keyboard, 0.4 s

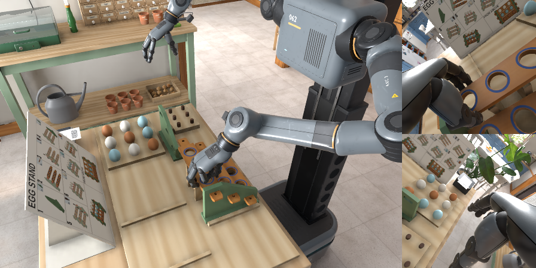R -169 524 1144, 0 100 0, -89 0 -45, 96, tips 17 -13 122, 29 106 123, 6 107 125, -18 107 121. L 0 677 618, 0 100 3, 92 -1 40, 50, tips 17 -13 124, 27 -79 125, 6 -79 125, -14 -43 56. Base. Camera 812, -1 63 77, 100 2 0

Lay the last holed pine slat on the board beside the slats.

L> s1 z5 thumb -3 34 7 index 1 -18 3 middle 0 -19 4
